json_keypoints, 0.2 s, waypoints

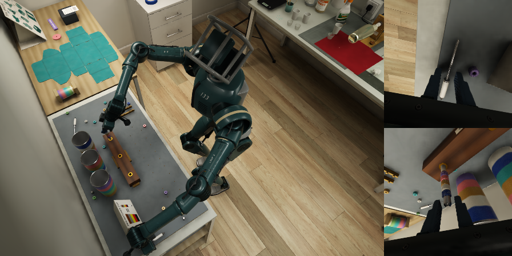R 622 -71 163, 50 -14 -86, 26 97 0, 26. L 536 511 31, -12 -4 -99, 26 -97 1, 26. Base. Camera 408 753 1287, -17 -51 -84, -95 32 -1
{"right": {"points": [562.4, -54.4, 265.4, 616.3, -93.0, 162.8, 628.1, -48.7, 162.6]}, "left": {"points": [550.6, 516.0, 149.8, 541.7, 489.3, 30.9, 530.1, 533.5, 30.6]}, "base": [0.0, 0.0, 0.000]}

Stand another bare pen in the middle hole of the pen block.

{"right": {"points": [562.4, -54.6, 265.6, 616.3, -93.2, 163.0, 628.1, -49.0, 162.8]}, "left": {"points": [551.3, 515.7, 144.8, 542.7, 489.0, 25.9, 531.0, 533.2, 25.6]}}
